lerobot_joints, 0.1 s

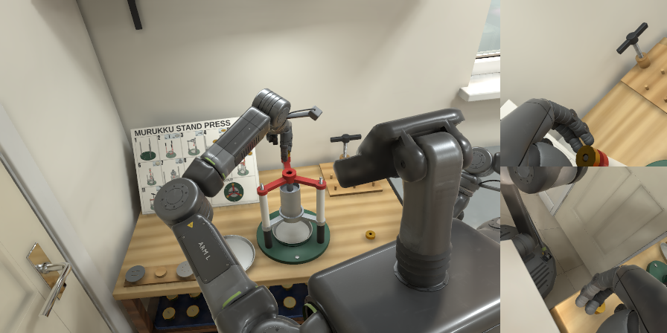R joints 68 100 -71 125 126 -71 -85, 262 -338 57, 0 1 -100, -18 98 1, 44, tips 15 17 124, 23 76 125, 6 76 125, -10 40 66, -21 39 59. L joints 107 13 -75 78 73 -78 35, 583 -48 249, 0 0 -100, -86 51 0, 29, tips 16 -25 124, 24 -69 125, 6 -69 125, -10 -40 64, -22 -39 58. Torso joints 200. Base. Camera -173 287 794, 78 -23 -58, -36 -93 -11
{"right_j1.pos": 67.6, "right_j2.pos": 99.9, "right_j3.pos": -71.4, "right_j4.pos": 124.8, "right_j5.pos": 125.7, "right_j6.pos": -70.8, "right_j7.pos": -84.8, "right_grip.pos": 46, "right_thumb_x.pos": 15.0, "right_thumb_y.pos": 17.1, "right_thumb_z.pos": 124.0, "right_index_x.pos": 23.5, "right_index_y.pos": 76.3, "right_index_z.pos": 125.3, "right_middle_x.pos": 6.4, "right_middle_y.pos": 75.8, "right_middle_z.pos": 125.4, "right_ring_x.pos": -9.6, "right_ring_y.pos": 40.3, "right_ring_z.pos": 66.0, "right_little_x.pos": -21.2, "right_little_y.pos": 39.2, "right_little_z.pos": 59.4, "left_j1.pos": 106.5, "left_j2.pos": 12.5, "left_j3.pos": -74.6, "left_j4.pos": 77.6, "left_j5.pos": 73.3, "left_j6.pos": -78.2, "left_j7.pos": 35.4, "left_grip.pos": 30, "left_thumb_x.pos": 16.2, "left_thumb_y.pos": -25.1, "left_thumb_z.pos": 124.2, "left_index_x.pos": 23.9, "left_index_y.pos": -68.8, "left_index_z.pos": 124.9, "left_middle_x.pos": 6.2, "left_middle_y.pos": -68.7, "left_middle_z.pos": 124.9, "left_ring_x.pos": -9.7, "left_ring_y.pos": -39.8, "left_ring_z.pos": 64.1, "left_little_x.pos": -21.5, "left_little_y.pos": -39.1, "left_little_z.pos": 58.1, "t1.pos": 200.0, "forward.pos": 0.0, "left.pos": 0.0, "turn_left.pos": 0.0}

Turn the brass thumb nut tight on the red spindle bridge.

{"right_j1.pos": 67.6, "right_j2.pos": 99.9, "right_j3.pos": -71.3, "right_j4.pos": 124.8, "right_j5.pos": 125.7, "right_j6.pos": -70.9, "right_j7.pos": -84.8, "right_grip.pos": 46, "right_thumb_x.pos": 15.0, "right_thumb_y.pos": 16.7, "right_thumb_z.pos": 124.2, "right_index_x.pos": 23.5, "right_index_y.pos": 75.8, "right_index_z.pos": 125.3, "right_middle_x.pos": 6.3, "right_middle_y.pos": 75.8, "right_middle_z.pos": 125.3, "right_ring_x.pos": -10.1, "right_ring_y.pos": 40.2, "right_ring_z.pos": 66.0, "right_little_x.pos": -21.1, "right_little_y.pos": 38.9, "right_little_z.pos": 59.1, "left_j1.pos": 110.4, "left_j2.pos": 6.6, "left_j3.pos": -79.4, "left_j4.pos": 76.2, "left_j5.pos": 65.0, "left_j6.pos": -90.3, "left_j7.pos": 65.8, "left_grip.pos": 22, "left_thumb_x.pos": 15.4, "left_thumb_y.pos": -28.6, "left_thumb_z.pos": 124.1, "left_index_x.pos": 23.9, "left_index_y.pos": -65.9, "left_index_z.pos": 124.9, "left_middle_x.pos": 6.2, "left_middle_y.pos": -65.3, "left_middle_z.pos": 124.9, "left_ring_x.pos": -9.8, "left_ring_y.pos": -39.9, "left_ring_z.pos": 65.6, "left_little_x.pos": -21.3, "left_little_y.pos": -39.2, "left_little_z.pos": 59.5, "t1.pos": 199.5, "forward.pos": 0.0, "left.pos": -0.1, "turn_left.pos": 0.0}
